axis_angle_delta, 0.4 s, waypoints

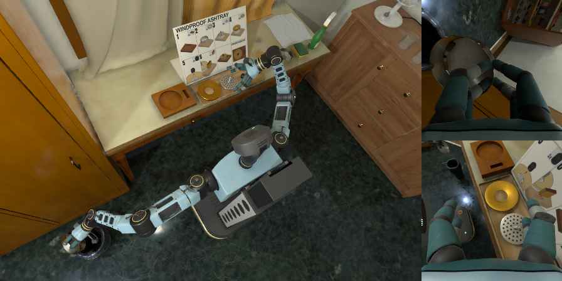R 429 -166 918, 24 68 -70, 94 -33 0, 112, tips 19 -66 131, 19 66 131, -19 66 131, -19 -66 131. L 180 878 492, -19 83 -52, -31 45 84, 0, tips 19 7 130, 19 -5 129, -19 -7 130, -19 6 130. Base. Camera -107 453 1903, 28 -31 -91, -52 -85 13

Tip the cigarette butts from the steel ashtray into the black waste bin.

right position: 0.0 0.0 0.0; index: 0.0 0.0 0.0; middle: 0.0 0.0 0.0; ring: 0.0 0.0 0.0
left position: 0.6 -2.4 -2.4; rotation: 0.96 0.13 -0.25 20.3; thumb: -0.1 -2.5 -1.5; index: 0.1 4.0 -3.8; middle: 0.1 4.2 -4.1; ring: 0.2 -3.6 -2.8
base: 0.0 0.0 0.0
